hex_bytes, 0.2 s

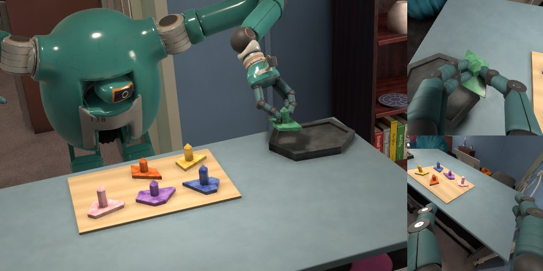R -637 573 1533, 68 31 -67, -60 -31 -74, 126, tips 0 -75 146, 12 74 147, -12 74 147. L 147 677 1541, 36 67 -65, -88 1 -48, 13, tips 0 15 145, 12 -17 147, -12 -13 146. Base. Camera 799, -4 43 90, 100 9 0

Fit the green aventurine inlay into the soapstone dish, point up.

80080080080080080000080080080080080080080080080078A7158B69AB815683FEF800800800800800800800800800800800800
